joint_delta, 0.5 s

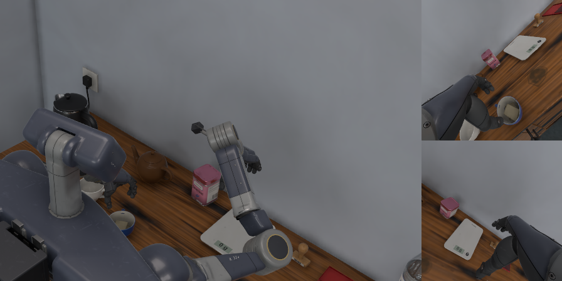R joints 13 84 -58 79 44 -98 50, 591 -44 341, 0 0 -100, 100 0 0, 96, tips 15 -12 123, 21 106 124, 4 106 125, -13 107 122, -28 104 102. L joints 85 48 -88 122 40 -74 18, 436 254 163, 7 -1 -100, -98 17 -7, 64, tips 15 -8 125, 24 -86 125, 7 -86 125, -10 -40 66, -21 -39 60. Torso joints 638. Camera -501 -681 1402, 66 45 -60, 61 -78 10

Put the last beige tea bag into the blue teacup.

R500501500499500500500500 L497536551550553443524532t500521499i500481499m500480500r500500500l499500499
